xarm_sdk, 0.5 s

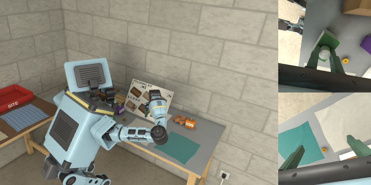R 411 -329 193, 0 0 -100, 1 100 0, 110. L 308 29 95, 1 -1 -100, 97 25 0, 26. Base. Camera -644 -1161 1137, 64 60 -48, 70 -71 6
right.set_servo_cartesian([410.7, -329.3, 192.8, -179.8, 0.2, 179.6])
right.set_gripper_position(850)
left.set_servo_cartesian([308.3, 29.0, 95.4, 179.8, 0.7, 104.5])
left.set_gripper_position(201)
base.move(0.0, 0.0, 0.0)

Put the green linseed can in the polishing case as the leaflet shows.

left.set_servo_cartesian([345.3, 54.0, 130.4, 179.8, 0.7, 104.5])
left.set_gripper_position(2)
base.move(-0.1, -0.2, 0.0)
